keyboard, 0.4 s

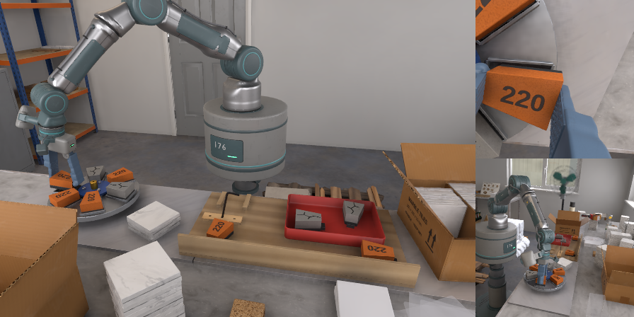R -557 474 891, -19 98 4, -96 -19 19, 66. Base. Camera 1353, 0 42 91, 100 1 0

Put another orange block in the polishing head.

> d2 f2 x10
